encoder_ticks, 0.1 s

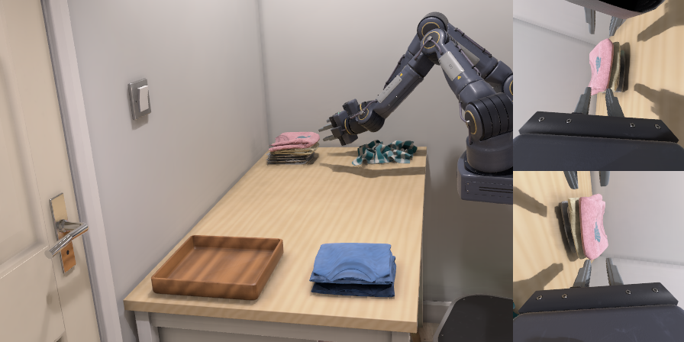R joints -27 57 -33 98 -9 -37 -79, 690 -128 128, 92 14 -37, 36 10 93, 28. L joints -53 75 -54 98 -8 -41 -38, 664 -3 123, 90 -28 -33, -37 -9 -92, 27. Torso joints 482. Base. Camera -239 1929 634, 51 -81 -28, -86 -51 -8
1740,2692,1667,3163,1949,1632,1144,28,1446,2905,1430,3158,1959,1586,1614,27,482,0,0,2048

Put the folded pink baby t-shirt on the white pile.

1749,2683,1679,3160,1938,1646,1158,28,1448,2903,1430,3160,1956,1584,1614,27,482,0,0,2048
